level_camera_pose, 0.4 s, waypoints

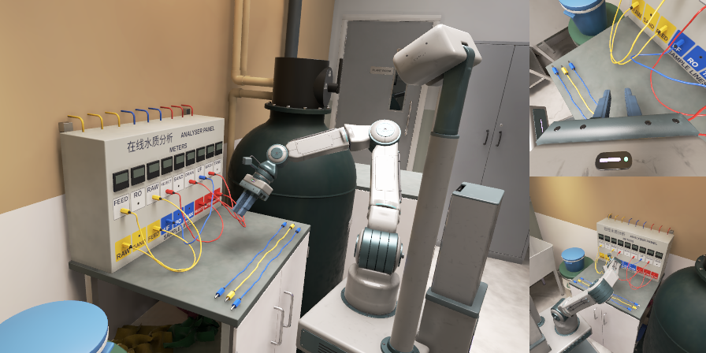R -54 447 1117, -52 77 -36, -57 -1 82, 25. Base. Camera 605, 2 28 96, 100 -7 0
R486612529448577464443499582025 B500500500

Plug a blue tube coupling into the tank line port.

R485622493463578448418499557025
